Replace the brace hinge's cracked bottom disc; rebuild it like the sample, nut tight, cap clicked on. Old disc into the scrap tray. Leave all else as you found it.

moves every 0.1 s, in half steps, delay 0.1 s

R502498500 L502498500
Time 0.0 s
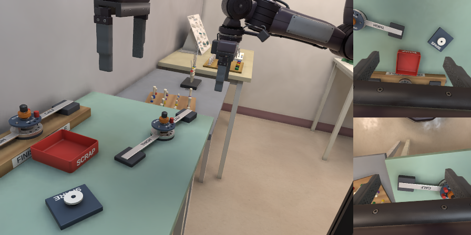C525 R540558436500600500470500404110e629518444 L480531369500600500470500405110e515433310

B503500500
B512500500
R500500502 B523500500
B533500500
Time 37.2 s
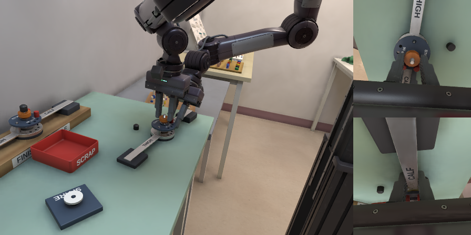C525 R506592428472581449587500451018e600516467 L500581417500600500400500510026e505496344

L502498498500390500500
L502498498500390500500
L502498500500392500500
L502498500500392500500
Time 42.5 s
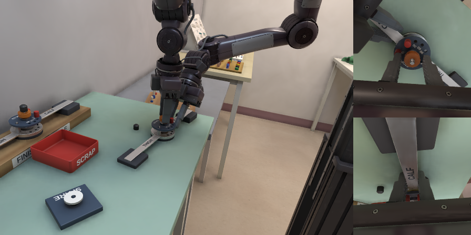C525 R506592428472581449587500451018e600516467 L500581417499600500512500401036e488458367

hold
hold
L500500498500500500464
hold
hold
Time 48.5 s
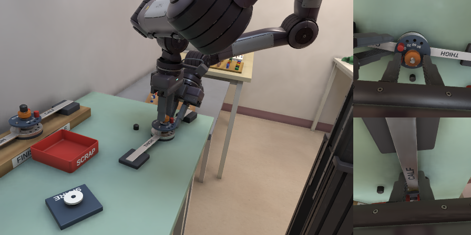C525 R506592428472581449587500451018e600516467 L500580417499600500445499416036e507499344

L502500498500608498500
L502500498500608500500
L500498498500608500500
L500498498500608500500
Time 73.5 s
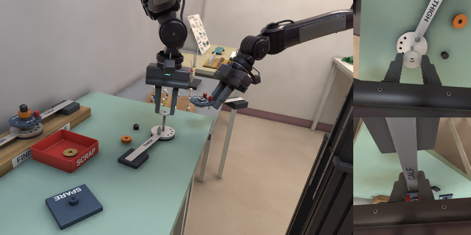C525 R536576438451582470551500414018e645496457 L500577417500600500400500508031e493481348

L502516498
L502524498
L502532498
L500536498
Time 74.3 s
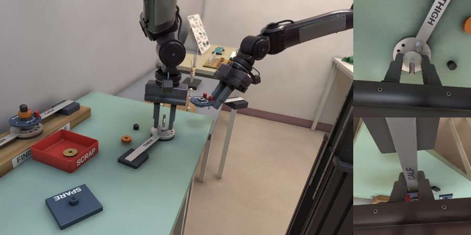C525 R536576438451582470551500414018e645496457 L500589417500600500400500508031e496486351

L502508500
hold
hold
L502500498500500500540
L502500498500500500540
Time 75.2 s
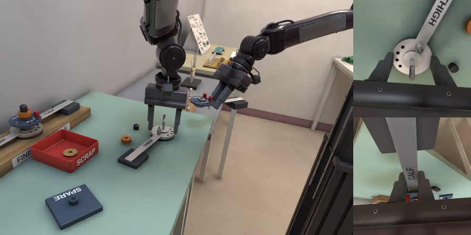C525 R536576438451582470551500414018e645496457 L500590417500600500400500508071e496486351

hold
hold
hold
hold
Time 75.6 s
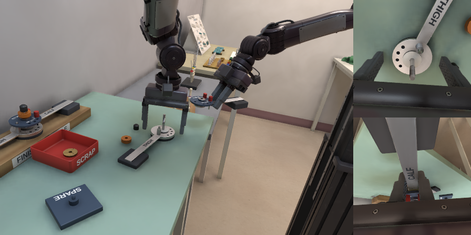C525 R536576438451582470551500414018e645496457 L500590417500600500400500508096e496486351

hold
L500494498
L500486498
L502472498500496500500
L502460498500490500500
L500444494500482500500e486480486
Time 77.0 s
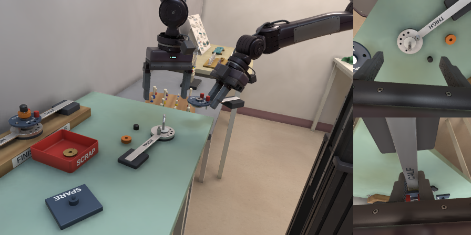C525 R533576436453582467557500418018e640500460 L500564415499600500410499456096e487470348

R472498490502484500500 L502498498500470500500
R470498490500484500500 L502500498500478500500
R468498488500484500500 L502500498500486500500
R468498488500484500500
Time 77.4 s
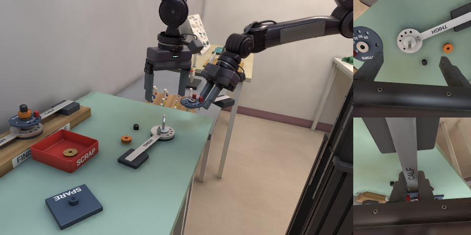C525 R525576434458582461568500426018e631506463 L500564415499600500422499438096e488470348

R468496488500484500500
R468498486500482500500
R468498486500482500500
R468498488500484500500
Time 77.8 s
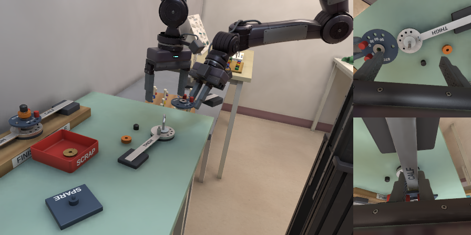C525 R518576432463582457576500435018e619511466 L500564415500600500422500438096e488470348

R468498488500484500500
R470498488500484500500
R472496488500486500500
R476496490500488500500 L502498498
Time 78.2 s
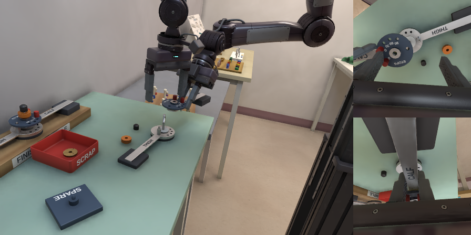C525 R511576429468582453583500444018e608515468 L500564415500600500422500438096e488470348

R482498492500488500500
R488498494500492500500
R490498494500496502500
R496498496500498502500
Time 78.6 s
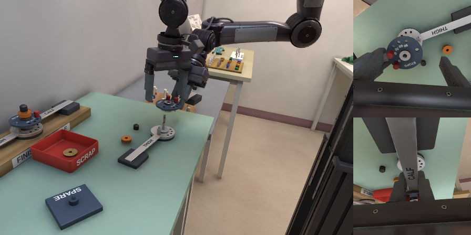C525 R507576428472582450587500451018e602516469 L500564415500600500422500438096e488470348

R498498496500498500500
hold
hold
hold
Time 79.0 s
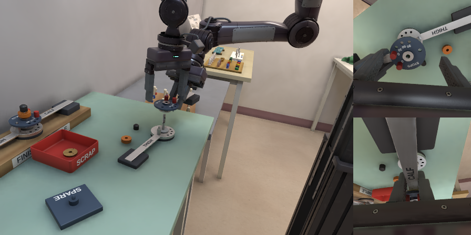C525 R506576427472582450588500452018e601516469 L500564415500600500422500438096e488470348

L502504498500496500500
L502510496500490500500
L502516494500488500500
L500520494500488500500
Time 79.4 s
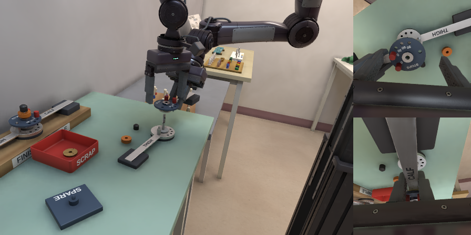C525 R506576427472582450588500452018e601516469 L500567415500600500426500433096e488472347

L498520496
L500518498
L500510498
L500504496
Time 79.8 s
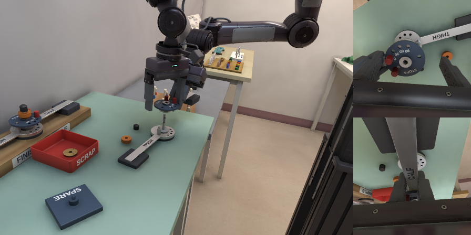C525 R506576427472582450588500452018e601516469 L499570415500600500427500431096e489474347

L498500496
L498500494
hold
hold
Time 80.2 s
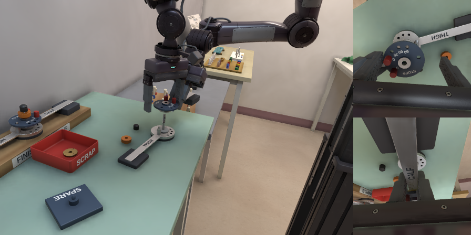C525 R506576427472582450588500452018e601516469 L499571414500600500427500431096e489474346

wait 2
L502496500
L504492500
L504486500500498500500
L498476498500494500500
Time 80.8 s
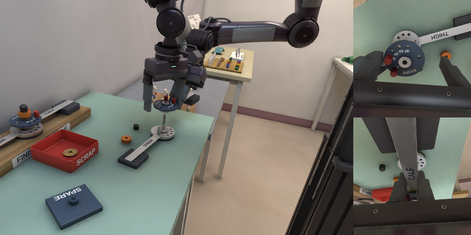C525 R506576427472582450588500452018e601516469 L499570414500600500427500431096e489473346

L490468494500490500500
L470468484500482500500
L450476472500474500500
L430488463500468500500e494482464
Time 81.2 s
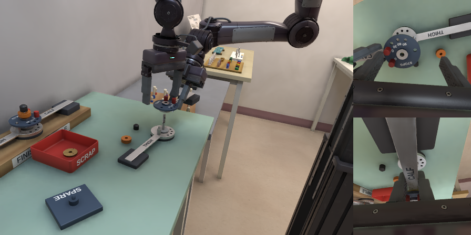C525 R506576428472582450588500452018e601516469 L492563411500600500438500422096e488470342

L420502457500466500500e496486466
L432520463500466500500e502502476
L452538474500466500500e506516490
L476558488500466500500e510526504
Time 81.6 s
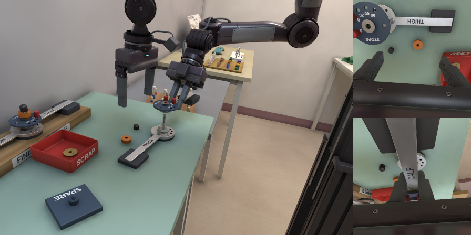C525 R506576427472582450588500452018e601516469 L479566404500600500457500410096e488470336

L492570494500468502500
L500568498500472502500
L502560498500476502500
L502542500500482502500
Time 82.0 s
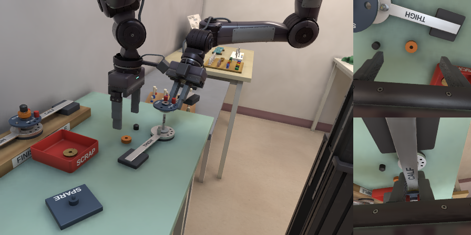C525 R506576427472582450588500452018e601516469 L476581403500600499479499402096e491478339

L502524500502490500500
L502508500502496500500
hold
hold
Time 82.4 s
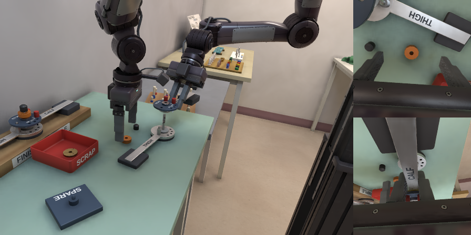C525 R506576427472582450588500452018e601516469 L476586403500600500486500401096e492480340

R502498500
L502500498500500500460
R502500500 L502500498500500500460
R502502500 L502498498500500500460
R502504500 L502498500
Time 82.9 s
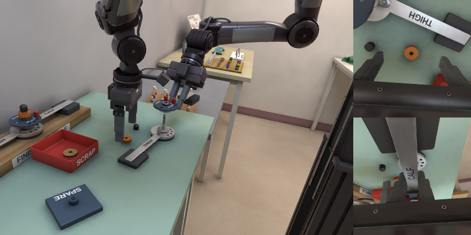C525 R506576428472582450588500452018e601516469 L476586403500600500486500401096e492480340

R502508500
R502510500 L502500500500500500463
R502510502
R502510500 L502504500
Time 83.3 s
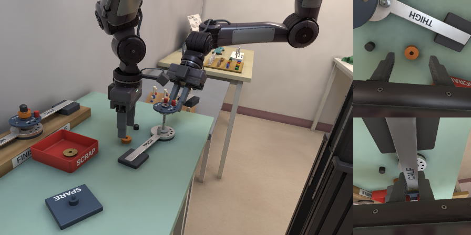C525 R506579428472582450588500452018e601516469 L476586403500600500486500401056e492480340

R502510500 L502510500
R502508498 L504516500
R502506498 L504520500
R502506498 L502520498
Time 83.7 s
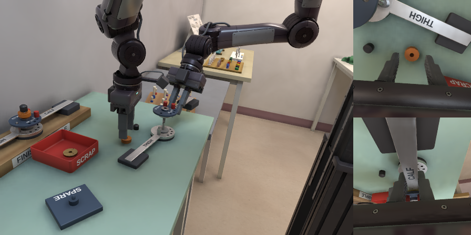C525 R506581428472582450588500452018e601516469 L476589403500600500486500401043e493482341

R502506500 L500516498
L502512500
R502500500 L502506500
L502502498
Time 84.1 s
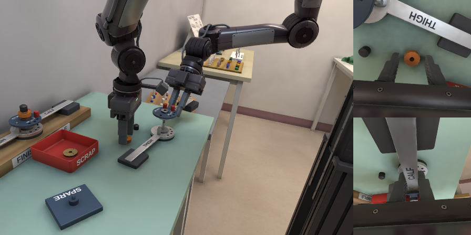C525 R506582428472582450588500452018e601516469 L476592403500600500486500401043e494483343

hold
hold
hold
R502500498 L502498500500498500460
L502498500500498500460
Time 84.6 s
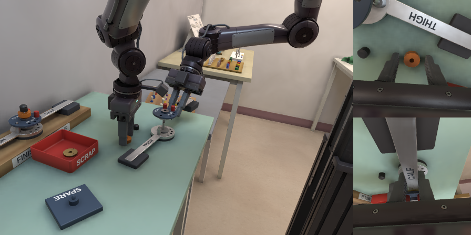C525 R506582428472582450588500452018e601516469 L476593403500600500487500401043e494483342

R502502500 L502494500500500500460
R502504500 L502488498
R502508500 L502476498e490484500
R502510498 L502464500500502502468
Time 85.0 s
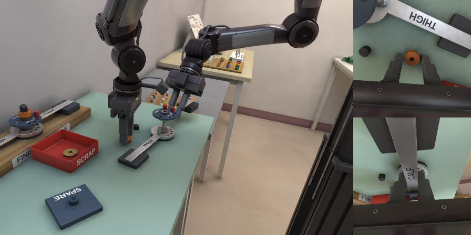C525 R506584428472582450588500452018e601516469 L476590403500600500487500401018e493481342

R502512498 L502448500500504502500
R502516500 L508438500500506500500
R502518500e494502492 L520440510500508500500
R502518500 L538450520500510500500
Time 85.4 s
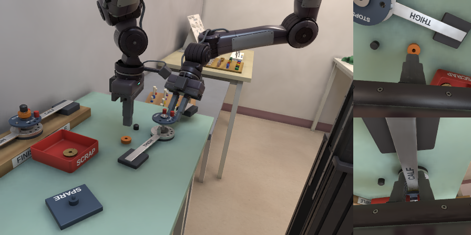C525 R506588428472582450588500452018e600516468 L478578404499600500482500402000e491476338

R502516500 L562466535500510500500
R502514500 L580484543498508498500
R502512500 L582496545498508498500
R502510500 L572500541500508500500
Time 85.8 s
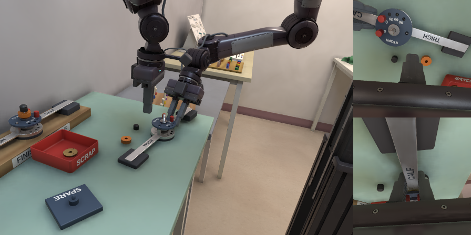C525 R506591428472582450588500452018e600516467 L493574413500600500476500403000e491478344

L552502526e506508530
R502502498 L530502514500502500500e502502520
L512502506
hold
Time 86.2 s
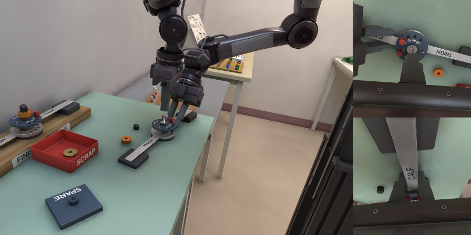C525 R506592428472582449588500452018e600516467 L500574417500600500473500404000e492479349

hold
L502498498
L500498496500500500540
L492498492500500500540
L482498488500500500540
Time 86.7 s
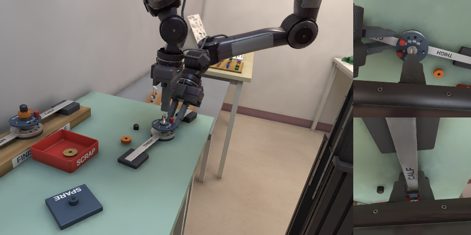C525 R506592428472582449588500452018e600516467 L500574417500600499473499404000e492479348

L466500478502496500540
L450502468502494500540
L434504457500492500537
L426508453500492500500
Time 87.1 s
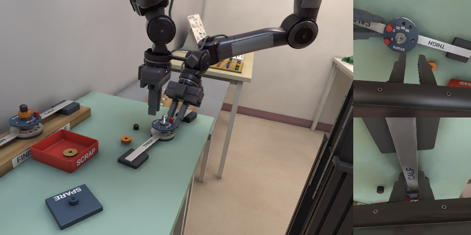C525 R506592428472582449588500452018e600516467 L489575410500600500477500403035e491478342

L434520457500492500500
L448530468500490502500
L468536480500492502500
L486536490500494500500e504508510
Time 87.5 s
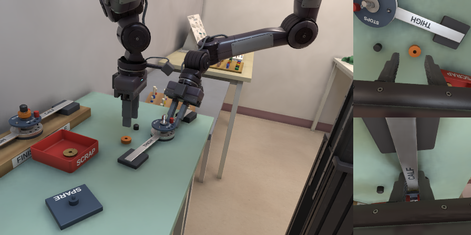C525 R506592428472582449588500452018e600516467 L477581403500600500484500401043e491478338

L496526496500496500500
L498516498
L502508498
hold
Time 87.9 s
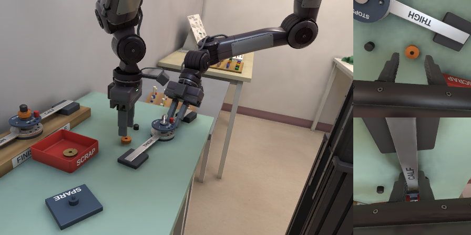C525 R506592428472582449588500452018e600516467 L476586402500600500485500401043e492479340

hold
hold
L502502500500498500500
L502508500
L502516498500498500500
